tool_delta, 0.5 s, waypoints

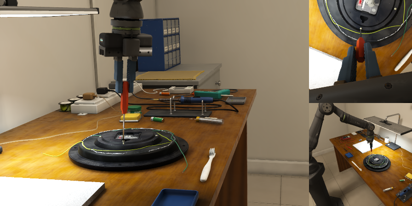R -75 149 984, -9 99 4, 91 7 41, 15. Camera 326, -1 19 98, 100 5 0

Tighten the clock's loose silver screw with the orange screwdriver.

R499502502500501517491
